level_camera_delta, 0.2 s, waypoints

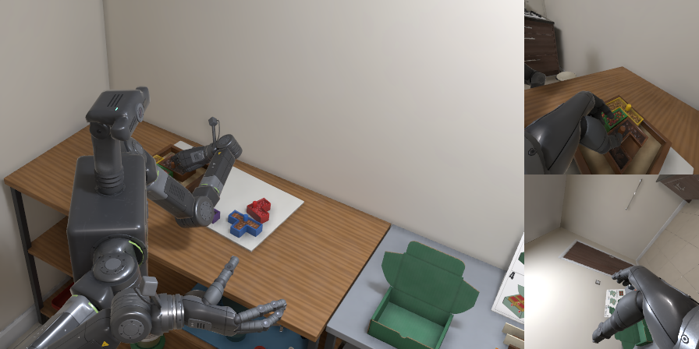R 52 838 778, 69 -16 70, 72 20 -66, 96, tips 15 -12 123, 21 106 124, 4 106 125, -13 107 122, -28 104 102. L -190 1355 1845, -40 65 65, 85 0 52, 18, tips 15 -24 125, 15 -70 125, 7 -43 73, -10 -41 64, -22 -39 57. Base. Camera 1474, 5 61 79, 100 -7 0

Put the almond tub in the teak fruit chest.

R500500499500500500500 L527500471499521502501t500500500i500500500m500499501r500500501l500500501 B500500500
